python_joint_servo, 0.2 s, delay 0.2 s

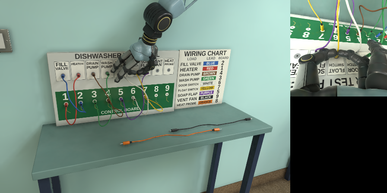R joints 32 59 52 109 -106 41 11, 823 64 234, 50 -4 -86, 22 97 8, 0, tips 0 -16 159, 30 94 176, 0 7 160, -30 95 176. Torso joints 706. Camera 118 625 450, 70 -62 -34, -66 -75 3
arm.servo_j([0.550, 1.022, 0.909, 1.895, -1.855, 0.707, 0.187])
arm.gripper.move(0.000)
arm.move_thumb(0.000, -0.016, 0.159)
arm.move_index(0.030, 0.094, 0.176)
arm.move_middle(0.000, 0.007, 0.160)
arm.move_ring(-0.030, 0.095, 0.176)
torso.move(0.706)

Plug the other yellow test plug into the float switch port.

arm.servo_j([0.555, 1.031, 0.916, 1.897, -1.871, 0.717, 0.191])
arm.move_thumb(0.000, 0.001, 0.147)
arm.move_index(0.030, 0.095, 0.176)
arm.move_middle(0.000, -0.019, 0.141)
torso.move(0.704)
